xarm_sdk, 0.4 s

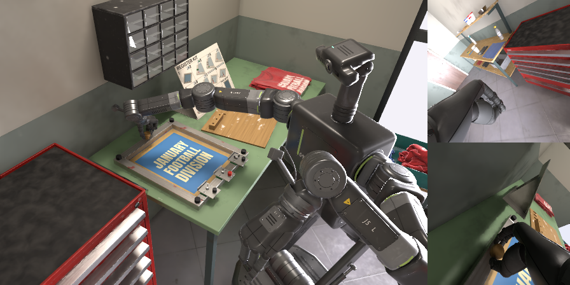R 421 -685 54, 0 0 -100, -78 -62 0, 30, tips 17 25 124, 24 68 125, 6 70 126, -10 42 56, -22 42 51. L 504 247 401, 0 0 -100, -100 0 0, 0, tips 13 -49 121, 21 -45 123, 5 -50 125, -12 -51 122, -28 -88 110. Base. Camera 780 520 975, -41 -67 -61, -87 49 5
right.set_servo_cartesian([421.3, -684.7, 54.4, 180.0, 0.1, -51.4])
right.set_gripper_position(262)
right.move_thumb(16.5, 24.6, 124.1)
right.move_index(24.4, 68.2, 125.4)
right.move_middle(6.0, 70.3, 126.3)
right.move_ring(-9.8, 42.4, 56.1)
right.move_little(-21.7, 41.7, 51.1)
left.set_servo_cartesian([504.2, 246.6, 401.3, 180.0, 0.0, -90.1])
left.set_gripper_position(0)
left.move_thumb(13.0, -49.2, 121.0)
left.move_index(20.9, -45.0, 123.2)
left.move_middle(5.1, -50.4, 124.7)
left.move_ring(-12.1, -50.8, 121.7)
left.move_little(-27.6, -88.1, 109.6)
base.move(0.0, 0.0, 0.0)

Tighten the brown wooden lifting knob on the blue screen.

right.set_servo_cartesian([422.7, -683.1, 54.0, 179.8, 0.2, -32.3])
right.set_gripper_position(331)
right.move_thumb(16.5, 21.7, 124.0)
right.move_index(23.4, 72.2, 125.4)
right.move_middle(6.0, 74.3, 126.3)
right.move_ring(-9.9, 42.7, 56.0)
right.move_little(-21.3, 41.7, 51.0)
left.set_servo_cartesian([504.6, 246.4, 401.1, 179.9, 0.0, -90.1])
left.set_gripper_position(5)
left.move_thumb(21.1, -82.4, 98.2)
left.move_index(19.0, -27.4, 113.1)
left.move_middle(4.9, -38.3, 118.3)
left.move_ring(-12.2, -51.2, 121.8)
left.move_little(-27.5, -87.5, 110.1)
base.move(-0.1, -0.1, 0.0)
